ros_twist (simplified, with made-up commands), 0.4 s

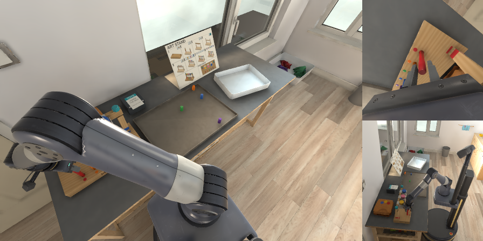R 439 386 130, 13 -11 -99, 61 80 -1, 27. Base. Camera 4 117 784, 51 -31 -80, -52 -86 0

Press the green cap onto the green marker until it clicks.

twist: {linear: {x: 0.002, y: -0.006, z: 0.128}, angular: {x: 0.00, y: 0.00, z: 0.00}}
gripper: {position: 0.032}
cmd_vel: {linear: {x: 0.000, y: 0.000}, angular: {z: 0.000}}
